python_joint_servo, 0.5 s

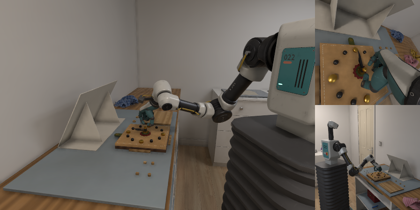R joints 0 36 116 2 -98 67, 391 -451 89, -1 0 -100, 50 -87 -1, 15, tips 17 27 107, 16 72 113, 7 43 74, -10 40 66, -21 39 60. Torso joints 391. Base. Camera 485 358 434, -18 -94 -28, -98 18 0
arm.servo_j([-0.006, 0.622, 2.022, 0.038, -1.707, 1.162])
arm.gripper.move(0.015)
arm.move_thumb(0.017, 0.027, 0.107)
arm.move_index(0.016, 0.072, 0.113)
arm.move_middle(0.007, 0.043, 0.074)
arm.move_ring(-0.010, 0.040, 0.066)
arm.move_little(-0.021, 0.039, 0.060)
torso.move(0.391)
base.move(0.000, 0.000, 0.000)

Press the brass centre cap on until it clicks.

arm.servo_j([0.011, 0.638, 2.000, 0.057, -1.699, 1.159])
arm.gripper.move(0.013)
arm.move_thumb(0.018, 0.027, 0.107)
arm.move_index(0.018, 0.067, 0.108)
arm.move_middle(0.007, 0.043, 0.075)
